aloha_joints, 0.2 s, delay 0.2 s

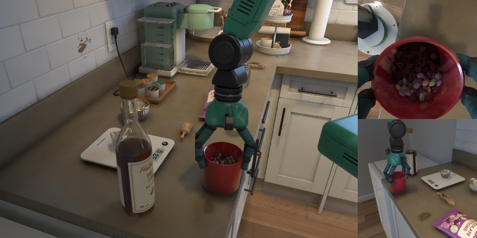R joints -54 37 123 22 22 -29, 264 341 986, -13 7 -99, 47 88 0, 77, tips 19 -46 147, 18 47 147, -18 47 147, -18 -47 147. Torso joints 927. Camera -212 669 1419, 79 -36 -49, -41 -91 0
[-0.938, 0.644, 2.153, 0.392, 0.392, -0.509, 0.61, 0.019, -0.046, 0.147, 0.018, 0.047, 0.147, -0.018, 0.047, 0.147, -0.018, -0.047, 0.147, 0.927]

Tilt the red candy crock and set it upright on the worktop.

[-0.940, 0.652, 2.158, 0.403, 0.376, -0.521, 0.50, 0.019, -0.030, 0.145, 0.019, 0.019, 0.143, -0.017, 0.020, 0.143, -0.017, -0.020, 0.143, 0.927]
